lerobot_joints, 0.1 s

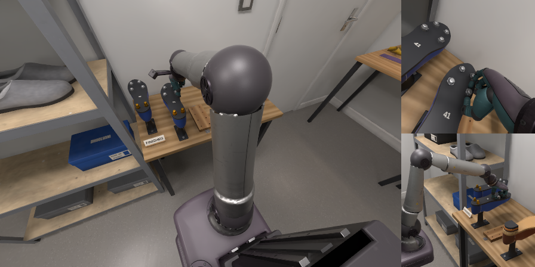R joints 1 17 -2 93 0 32 1, 607 -11 167, 0 0 -100, 100 -6 0, 13, tips 15 27 107, 18 67 108, 7 43 70, -9 40 61, -22 40 55. Torso joints 507. Base. Camera 10 123 626, 56 -25 -79, -40 -91 0
{"j1.pos": 1.0, "j2.pos": 17.2, "j3.pos": -1.9, "j4.pos": 93.3, "j5.pos": -0.1, "j6.pos": 32.4, "j7.pos": 1.0, "grip.pos": 13, "thumb_x.pos": 15.5, "thumb_y.pos": 27.3, "thumb_z.pos": 106.5, "index_x.pos": 18.0, "index_y.pos": 66.5, "index_z.pos": 108.2, "middle_x.pos": 6.6, "middle_y.pos": 43.3, "middle_z.pos": 69.6, "ring_x.pos": -9.3, "ring_y.pos": 39.9, "ring_z.pos": 61.0, "little_x.pos": -21.7, "little_y.pos": 39.6, "little_z.pos": 55.0, "t1.pos": 507.4, "forward.pos": 0.0, "left.pos": 0.0, "turn_left.pos": 0.0}

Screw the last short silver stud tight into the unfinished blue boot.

{"j1.pos": 1.1, "j2.pos": 16.7, "j3.pos": -1.9, "j4.pos": 92.2, "j5.pos": -0.1, "j6.pos": 34.0, "j7.pos": 0.9, "grip.pos": 13, "thumb_x.pos": 15.7, "thumb_y.pos": 27.2, "thumb_z.pos": 106.5, "index_x.pos": 17.0, "index_y.pos": 66.5, "index_z.pos": 108.2, "middle_x.pos": 6.6, "middle_y.pos": 43.4, "middle_z.pos": 70.1, "ring_x.pos": -9.3, "ring_y.pos": 39.8, "ring_z.pos": 62.4, "little_x.pos": -21.6, "little_y.pos": 39.6, "little_z.pos": 56.7, "t1.pos": 507.5, "forward.pos": 0.0, "left.pos": 0.0, "turn_left.pos": 0.0}
